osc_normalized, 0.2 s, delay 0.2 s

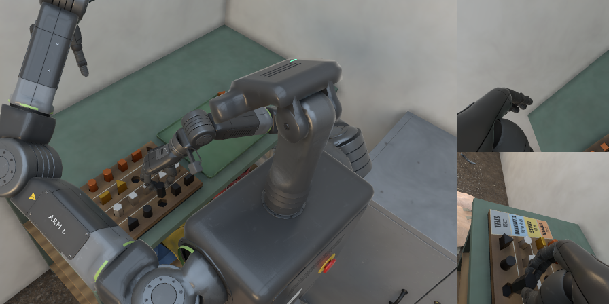R 376 -25 111, 0 0 -100, 56 83 0, 16, tips 15 32 123, 23 64 125, 6 62 124, -10 43 56, -22 41 51. L 565 50 454, 0 0 -100, -100 0 0, 96, tips 15 12 123, 21 -106 124, 4 -106 125, -13 -107 122, -28 -104 102. Base. Camera -172 323 992, 44 -49 -75, -69 -72 7

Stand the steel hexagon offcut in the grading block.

[-0.003, 0.000, -0.104, 0.001, 0.001, -0.009, 0.97, 0.000, 0.000, 0.000, 0.000, 0.000, 0.000, 0.000, 0.000, 0.000, 0.000, 0.000, 0.000, 0.000, 0.000, 0.000, 0.000, 0.000, 0.000, 0.000, 0.000, 0.000, -1.00, 0.000, 0.000, 0.000, 0.000, 0.000, 0.000, 0.000, 0.000, 0.000, 0.000, 0.000, 0.000, 0.000, 0.000, 0.000, 0.000, 0.000, 0.000]
